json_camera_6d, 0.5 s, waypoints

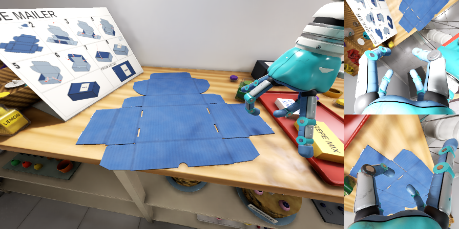R 193 2 263, -13 75 65, -99 -6 -13, 37, tips 0 -27 111, 93 0 111, 0 23 110, -93 0 111. L -287 -381 10, 0 75 66, 100 0 0, 62, tips 0 38 123, 37 0 123, 0 -37 123, -37 0 123. Base. Head 0 41. Camera 274, 0 -75 -66
{"right": {"position": [0.193, 0.002, 0.263], "rotation": [0.058, 0.658, -0.751, -0.989, -0.062, -0.131], "gripper": 0.037, "thumb": [0.000, -0.027, 0.111], "index": [0.093, 0.000, 0.111], "middle": [0.000, 0.023, 0.110], "ring": [-0.093, 0.000, 0.111]}, "left": {"position": [-0.287, -0.381, 0.010], "rotation": [0.000, -0.658, 0.753, 1.000, -0.001, -0.001], "gripper": 0.062, "thumb": [0.000, 0.038, 0.123], "index": [0.037, 0.000, 0.123], "middle": [0.000, -0.037, 0.123], "ring": [-0.037, 0.000, 0.123]}, "base": [0.000, 0.000, 0.000], "head": [0.000, 0.719]}

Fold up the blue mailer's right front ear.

{"right": {"position": [0.200, 0.055, 0.308], "rotation": [0.059, 0.659, -0.750, -0.989, -0.065, -0.136], "gripper": 0.040, "thumb": [0.000, -0.027, 0.112], "index": [0.096, 0.000, 0.109], "middle": [0.000, 0.027, 0.111], "ring": [-0.096, 0.000, 0.109]}, "left": {"position": [-0.288, -0.381, 0.010], "rotation": [0.000, -0.658, 0.753, 1.000, 0.000, -0.001], "gripper": 0.062, "thumb": [0.000, 0.038, 0.124], "index": [0.038, 0.000, 0.124], "middle": [0.000, -0.038, 0.124], "ring": [-0.038, 0.000, 0.124]}, "base": [0.000, 0.000, 0.000], "head": [0.000, 0.719]}
